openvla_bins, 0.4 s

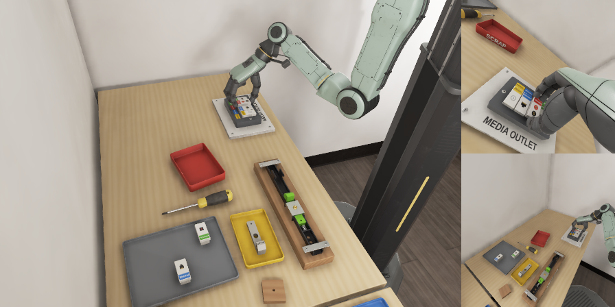R 46 -197 1272, -4 74 67, -96 17 -24, 47, tips 19 22 149, 31 88 150, 8 88 150, -14 52 67. Base. Camera 776, 1 -74 -68

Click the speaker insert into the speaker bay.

127 125 125 128 128 128 111 127 120 129 128 133 129 128 133 129 128 128 128 128 128 128
